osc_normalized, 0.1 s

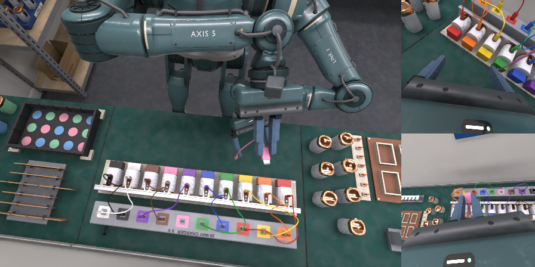R 470 173 410, 75 16 -64, 21 -98 0, 15. L 371 216 91, 70 36 -62, 45 -89 -1, 100. Base. Camera 606 63 825, -34 -5 -94, -13 99 -1

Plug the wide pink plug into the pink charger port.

[-0.002, -0.003, 0.000, 0.000, 0.000, 0.000, 1.00, 0.000, -0.128, -0.017, 0.001, -0.001, -0.005, -0.82, 0.000, 0.000, 0.000]
